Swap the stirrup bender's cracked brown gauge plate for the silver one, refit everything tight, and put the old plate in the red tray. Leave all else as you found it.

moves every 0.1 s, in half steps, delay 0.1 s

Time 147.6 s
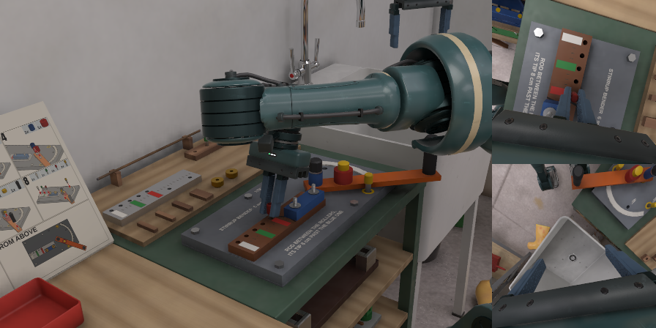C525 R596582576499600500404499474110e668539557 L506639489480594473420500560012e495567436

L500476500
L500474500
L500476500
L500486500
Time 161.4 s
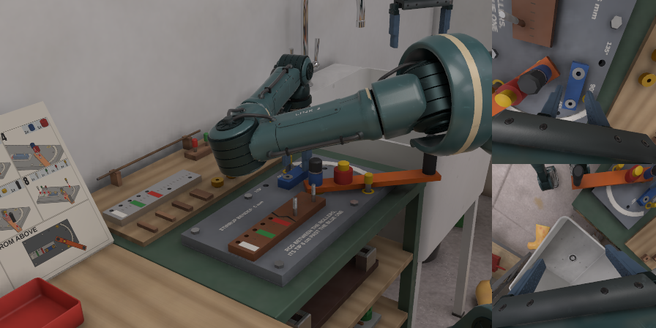C525 R596582576499600500404499474110e668540557 L522636538500600500420500560041e495594469

L495422482
L490440462500500500528
L484468439
L480494420
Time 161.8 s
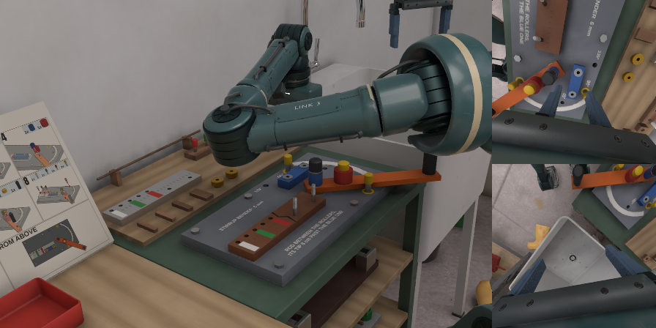C525 R596582576499600500404499474110e668540557 L521622534500600501420500560044e493588467

L477508406
L476512396
L476514396
L476514399497500500500e542390385
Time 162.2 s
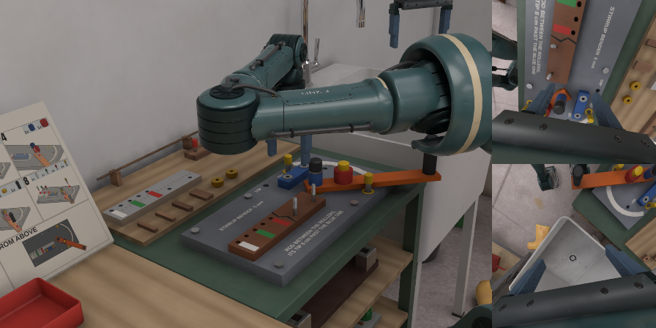C525 R595582576499600500404499474110e668540557 L517623511500600501420499560069e493573443

L474512400e556404396
L479510413e557430416
L483508434
L490504462
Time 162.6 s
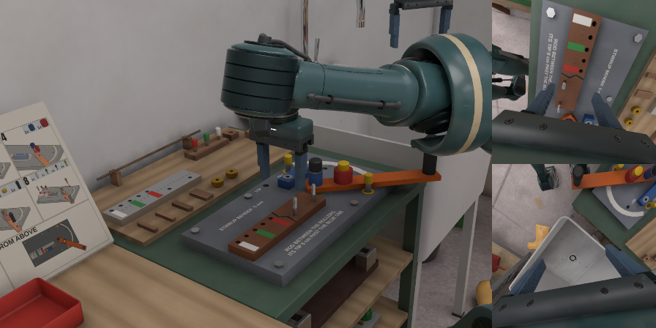C525 R596582576499600500404499474110e668540557 L513625492500600500420500560069e504552421

L496502485
hold
hold
L497522500
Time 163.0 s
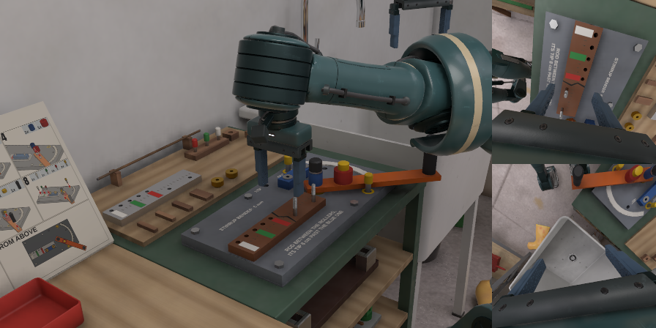C525 R596582576499600500404499474110e668540557 L512626488500600500420500560069e508549417

L497546500
L497568500
L499578501
L499568501
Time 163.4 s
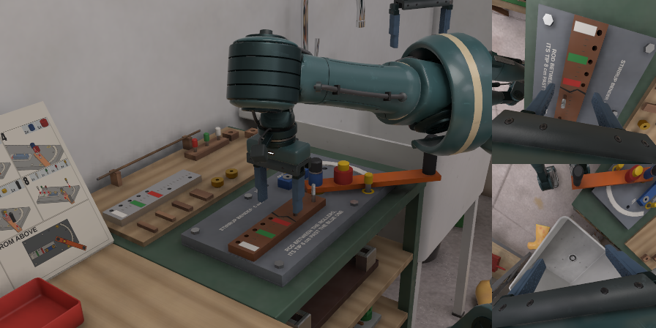C525 R596582576499600500404499474110e668539557 L511636488500600500420500560069e506550420

L499548501
L500524500
hold
hold
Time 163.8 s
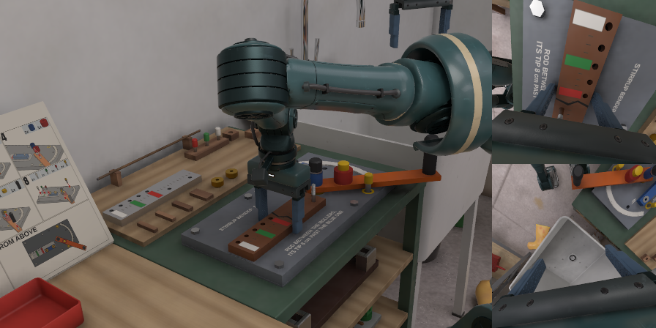C525 R596582576499600500404499474110e668539557 L511645488500600500420500560069e502553424

L500498500500500500460
L500498500500500500460
L500500500500500500460
L500500500
hold
L500500500500500500460
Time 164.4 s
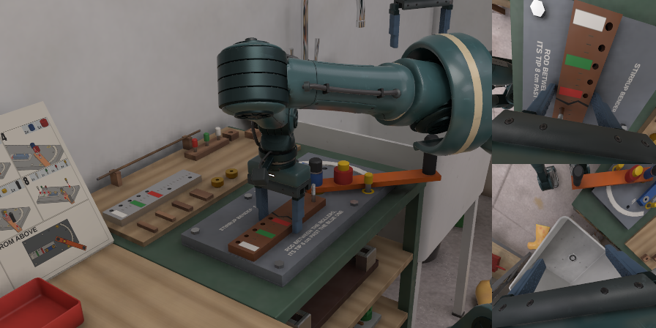C525 R596582576499600500404499474110e668539557 L511645488500600500420500560062e502553424

L500500500500500500490
L500500500500500500490
L500500500500500500490
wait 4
L500482500
L500462500
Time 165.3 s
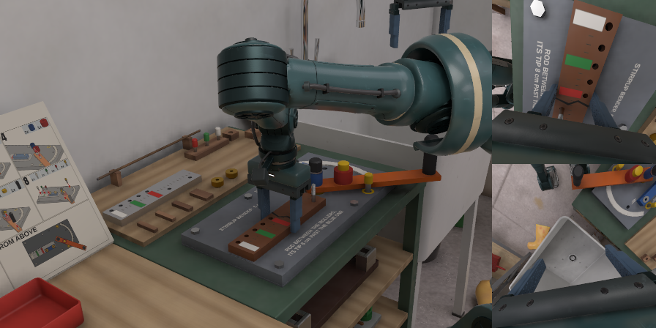C525 R595582576499600500404499474110e668539557 L511645488500600500420500560058e502553424

L500442500
L500432500
L499434499
L497444500
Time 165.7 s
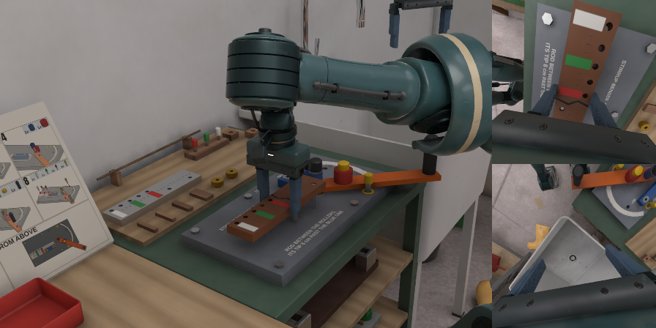C525 R595582576499600500404499474110e668539557 L511633488500600500420500560058e505550420

L490466507e503506491
L479482519
L460494536
L443500548
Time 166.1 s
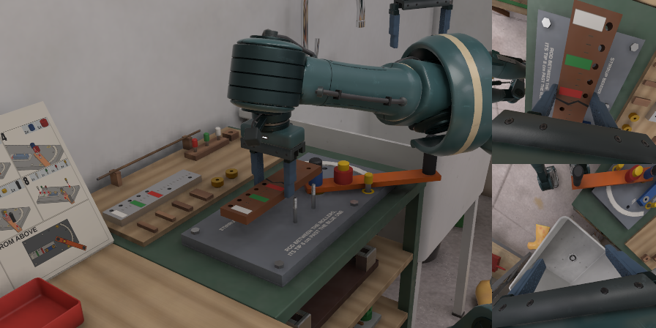C525 R595582576499600500404499474110e668540557 L508627491500600500420500560058e506550419

L440518550
L447538543
L468558527
L486568512
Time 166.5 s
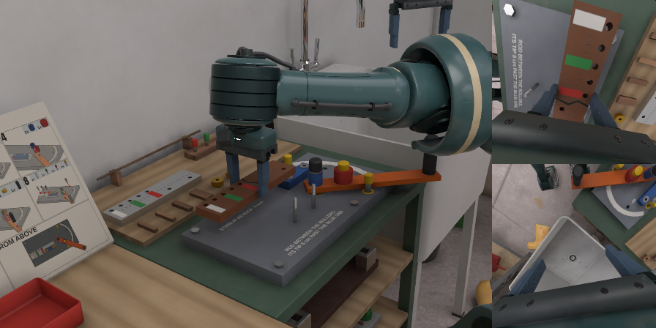C525 R595582576499600500404499474110e668540557 L496633500500600500420501560058e500557427

L499554501
L501534499
L500518500
L501512501
